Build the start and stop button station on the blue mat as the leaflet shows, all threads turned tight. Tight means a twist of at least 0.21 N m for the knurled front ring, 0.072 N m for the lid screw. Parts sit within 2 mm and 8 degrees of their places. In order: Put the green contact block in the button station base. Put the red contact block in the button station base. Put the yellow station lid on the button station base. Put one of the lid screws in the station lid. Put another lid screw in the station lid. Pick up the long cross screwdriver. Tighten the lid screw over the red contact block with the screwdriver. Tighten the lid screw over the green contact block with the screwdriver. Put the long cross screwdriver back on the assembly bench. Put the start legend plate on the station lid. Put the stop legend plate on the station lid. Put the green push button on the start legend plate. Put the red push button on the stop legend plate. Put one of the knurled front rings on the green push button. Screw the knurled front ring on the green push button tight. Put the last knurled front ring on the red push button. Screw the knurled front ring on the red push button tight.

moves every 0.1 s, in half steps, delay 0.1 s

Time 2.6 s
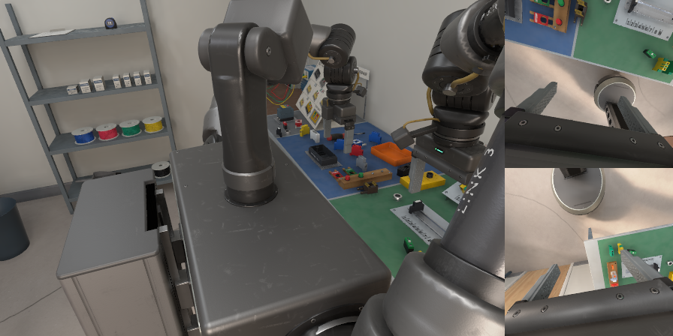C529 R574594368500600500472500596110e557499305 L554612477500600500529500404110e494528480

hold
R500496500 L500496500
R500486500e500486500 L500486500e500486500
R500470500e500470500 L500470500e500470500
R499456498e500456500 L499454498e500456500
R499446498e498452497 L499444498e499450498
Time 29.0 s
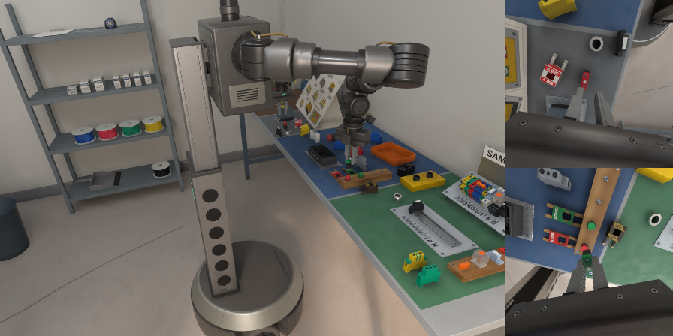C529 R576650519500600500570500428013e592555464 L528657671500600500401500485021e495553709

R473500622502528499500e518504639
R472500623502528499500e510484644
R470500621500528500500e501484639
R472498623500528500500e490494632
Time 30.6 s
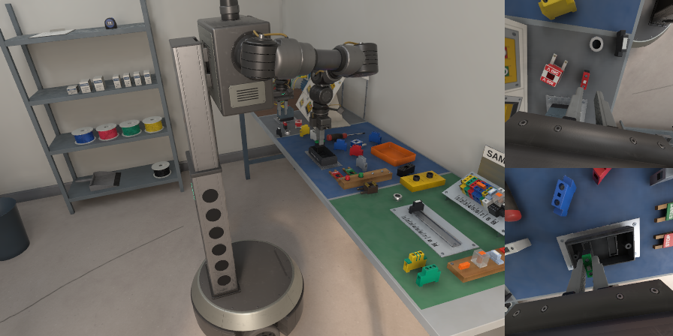C529 R562660583500600500526500403013e585565534 L528657671500600500401500485021e495553709

R501518502
R504534502501500502500
R502544503
R501540502
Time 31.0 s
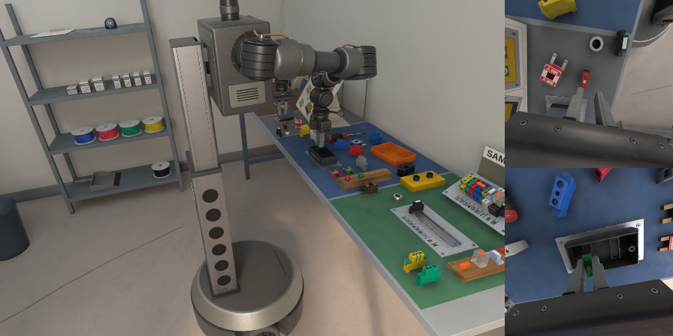C529 R562665583500600500526501403013e585567534 L528657671500600500401500485021e495553709

R500532500
R499520498
R499510498
hold
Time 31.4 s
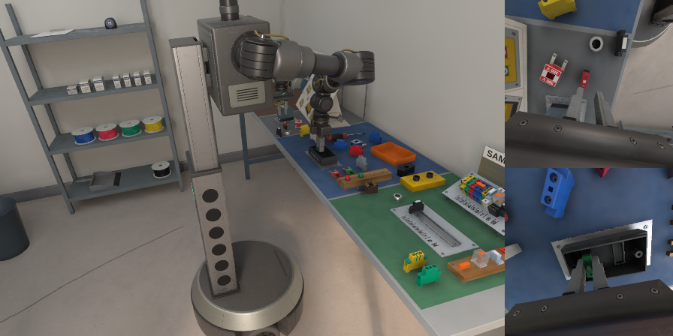C529 R562670583500600501526501403013e584571534 L528657671500600500401500485021e495553709

hold
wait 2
R500510500
R500516500
R500524500
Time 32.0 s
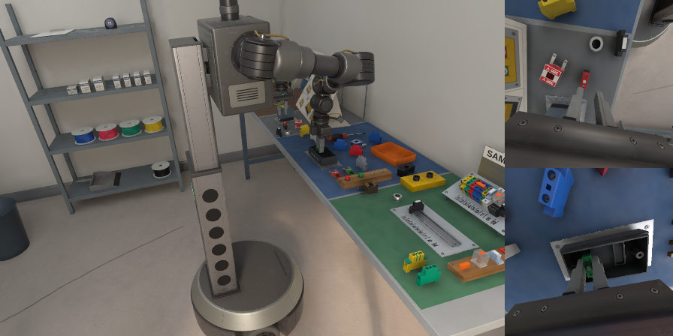C529 R562670583500600501526501403013e584572534 L528657671500600500401500485021e495553709

R500528500
R500530500
R500526500
R500518500 L504502502500500500500
